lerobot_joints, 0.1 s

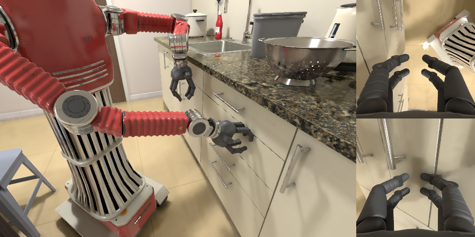R joints 60 -8 -71 43 47 -19 1, 690 211 699, 57 64 -51, 34 39 86, 22, tips 18 -21 146, 18 17 145, -18 17 145, -18 -21 147. L joints 82 72 -92 134 -107 83 -68, 367 305 782, 3 4 -100, -66 -75 -5, 26, tips 18 21 146, 18 -21 147, -18 -21 147, -18 21 147. Torso joints 342. Camera 778 -373 1122, -47 72 -51, 85 53 -4
{"right_j1.pos": 59.8, "right_j2.pos": -8.0, "right_j3.pos": -70.8, "right_j4.pos": 43.2, "right_j5.pos": 46.6, "right_j6.pos": -19.4, "right_j7.pos": 1.0, "right_grip.pos": 18, "right_thumb_x.pos": 18.4, "right_thumb_y.pos": -21.0, "right_thumb_z.pos": 146.4, "right_index_x.pos": 18.4, "right_index_y.pos": 17.5, "right_index_z.pos": 144.8, "right_middle_x.pos": -18.4, "right_middle_y.pos": 17.2, "right_middle_z.pos": 145.0, "right_ring_x.pos": -18.4, "right_ring_y.pos": -21.4, "right_ring_z.pos": 146.7, "left_j1.pos": 82.3, "left_j2.pos": 71.8, "left_j3.pos": -92.0, "left_j4.pos": 133.5, "left_j5.pos": -107.0, "left_j6.pos": 82.9, "left_j7.pos": -68.1, "left_grip.pos": 21, "left_thumb_x.pos": 18.4, "left_thumb_y.pos": 20.9, "left_thumb_z.pos": 146.3, "left_index_x.pos": 18.4, "left_index_y.pos": -21.3, "left_index_z.pos": 146.9, "left_middle_x.pos": -18.4, "left_middle_y.pos": -21.3, "left_middle_z.pos": 146.8, "left_ring_x.pos": -18.4, "left_ring_y.pos": 21.4, "left_ring_z.pos": 146.5, "t1.pos": 341.7}

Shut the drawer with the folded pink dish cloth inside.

{"right_j1.pos": 60.3, "right_j2.pos": -8.9, "right_j3.pos": -71.3, "right_j4.pos": 41.4, "right_j5.pos": 48.3, "right_j6.pos": -18.9, "right_j7.pos": -0.1, "right_grip.pos": 22, "right_thumb_x.pos": 18.4, "right_thumb_y.pos": -21.2, "right_thumb_z.pos": 146.3, "right_index_x.pos": 18.4, "right_index_y.pos": 22.7, "right_index_z.pos": 147.8, "right_middle_x.pos": -18.4, "right_middle_y.pos": 22.7, "right_middle_z.pos": 147.8, "right_ring_x.pos": -18.4, "right_ring_y.pos": -22.0, "right_ring_z.pos": 146.5, "left_j1.pos": 82.3, "left_j2.pos": 71.8, "left_j3.pos": -91.9, "left_j4.pos": 133.4, "left_j5.pos": -106.9, "left_j6.pos": 82.9, "left_j7.pos": -68.3, "left_grip.pos": 21, "left_thumb_x.pos": 18.5, "left_thumb_y.pos": 21.2, "left_thumb_z.pos": 146.3, "left_index_x.pos": 18.4, "left_index_y.pos": -21.4, "left_index_z.pos": 147.0, "left_middle_x.pos": -18.4, "left_middle_y.pos": -21.2, "left_middle_z.pos": 146.9, "left_ring_x.pos": -18.4, "left_ring_y.pos": 21.7, "left_ring_z.pos": 146.8, "t1.pos": 341.5}
